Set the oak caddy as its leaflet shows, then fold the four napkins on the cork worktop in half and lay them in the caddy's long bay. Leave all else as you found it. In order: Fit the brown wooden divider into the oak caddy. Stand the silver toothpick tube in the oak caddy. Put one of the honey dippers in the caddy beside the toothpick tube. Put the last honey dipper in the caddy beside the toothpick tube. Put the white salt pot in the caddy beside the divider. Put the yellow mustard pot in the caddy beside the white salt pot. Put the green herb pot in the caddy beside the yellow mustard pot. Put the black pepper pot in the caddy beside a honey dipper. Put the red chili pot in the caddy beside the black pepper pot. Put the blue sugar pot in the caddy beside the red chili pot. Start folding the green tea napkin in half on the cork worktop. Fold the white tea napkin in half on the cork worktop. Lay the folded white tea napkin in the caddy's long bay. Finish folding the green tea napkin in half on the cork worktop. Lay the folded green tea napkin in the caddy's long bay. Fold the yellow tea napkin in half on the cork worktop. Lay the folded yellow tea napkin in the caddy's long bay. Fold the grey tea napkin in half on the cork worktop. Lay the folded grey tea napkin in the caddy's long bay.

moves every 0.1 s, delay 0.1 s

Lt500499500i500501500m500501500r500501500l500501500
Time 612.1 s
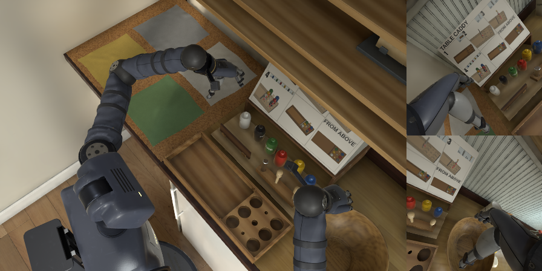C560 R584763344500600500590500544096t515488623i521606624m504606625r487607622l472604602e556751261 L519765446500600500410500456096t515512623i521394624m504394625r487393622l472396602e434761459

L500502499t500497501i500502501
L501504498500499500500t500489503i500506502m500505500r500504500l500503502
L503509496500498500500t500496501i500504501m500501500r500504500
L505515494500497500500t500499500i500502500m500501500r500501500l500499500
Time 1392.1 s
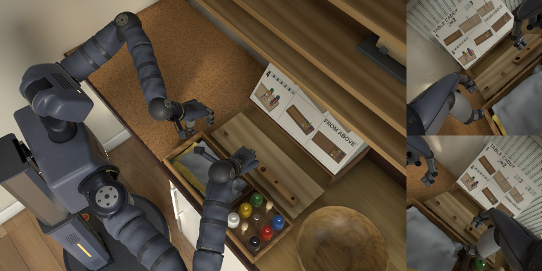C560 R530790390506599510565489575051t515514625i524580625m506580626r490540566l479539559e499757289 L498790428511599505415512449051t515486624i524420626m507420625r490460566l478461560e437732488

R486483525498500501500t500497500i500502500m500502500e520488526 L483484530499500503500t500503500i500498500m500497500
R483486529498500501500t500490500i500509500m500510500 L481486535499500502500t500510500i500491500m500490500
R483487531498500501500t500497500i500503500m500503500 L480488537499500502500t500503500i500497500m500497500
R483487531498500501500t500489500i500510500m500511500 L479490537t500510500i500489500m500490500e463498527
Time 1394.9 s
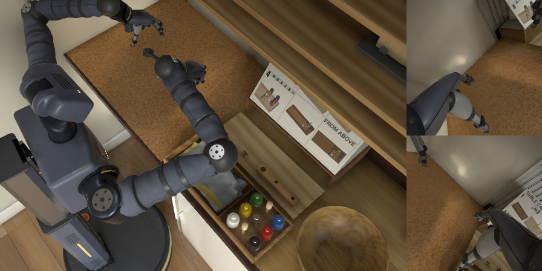C560 R489774458501600501566499575096t516488623i524606624m507606625r490540566l479539559e512734368 L448775512500600500414500448096t515512623i524395624m507394626r490460566l478461560e352751518

hold
hold
hold
hold
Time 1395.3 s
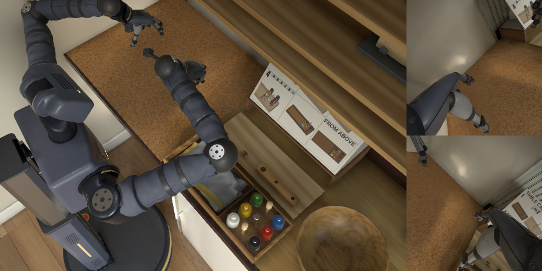C560 R489774458501600501566499575096t516488623i524606624m507606625r490540566l479539559e512734369 L448775512500600500414500448096t515512623i524395624m507394626r490460566l478461560e352751518

hold
hold
hold
hold
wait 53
done
